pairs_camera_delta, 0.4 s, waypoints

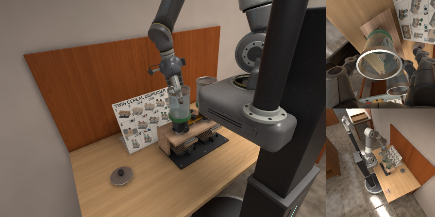R 71 -74 790, 29 82 49, -5 -50 87, 96, tips 0 -64 176, 30 95 176, 0 55 178, -30 94 176. Base. Camera 678, -8 -87 -48

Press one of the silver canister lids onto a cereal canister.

position x=+1 y=+4 z=+2 rotation rx=+0.0 ry=-0.1 rz=+0.1 grip=-15 thumb thumb_x=+0 thumb_y=+2 thumb_z=+0 index index_x=+0 index_y=+0 index_z=+0 middle middle_x=+0 middle_y=-5 middle_z=+0 ring ring_x=+0 ring_y=+1 ring_z=+0 | base forward=+0 left=+0 turn_left=+0.0
